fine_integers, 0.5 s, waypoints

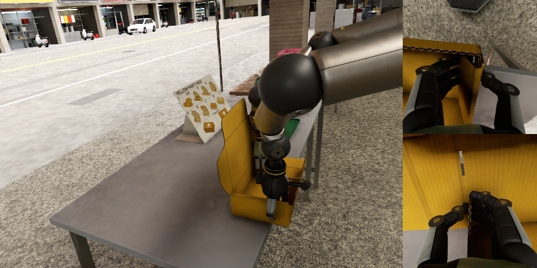R 551 -116 18, -12 0 -99, -1 100 0, 0, tips 0 -8 142, 23 9 145, 0 7 144, -23 4 142. L 470 123 36, 3 -7 -100, -4 100 -7, 28, tips 0 20 141, 23 -25 145, 0 -25 145, -23 -25 145. Base. Camera 297 831 614, 45 -80 -39, -89 -45 -9
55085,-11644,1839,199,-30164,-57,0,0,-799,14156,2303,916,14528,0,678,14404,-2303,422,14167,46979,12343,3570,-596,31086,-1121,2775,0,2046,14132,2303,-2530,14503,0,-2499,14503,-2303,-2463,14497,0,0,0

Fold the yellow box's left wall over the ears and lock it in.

54834,-11999,624,160,-29970,63,0,0,1482,12821,2303,-479,13857,0,-433,13953,-2303,-442,13999,46687,13654,2314,-638,30631,-5403,1067,0,476,13667,2303,-1316,14253,0,-1292,14254,-2303,-1284,14342,9,-11,-1
